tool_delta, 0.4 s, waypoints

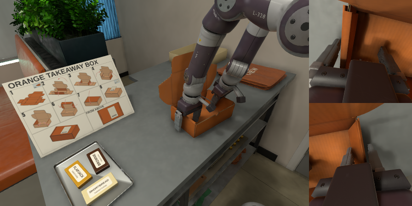R 271 451 666, -7 91 42, 84 -17 52, 36. L 110 480 549, -8 100 4, 83 4 55, 94. Base. Camera 498, -4 56 83, 100 7 0

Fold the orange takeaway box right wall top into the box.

R499508506500521500499 L499499509504500500501 B500500500
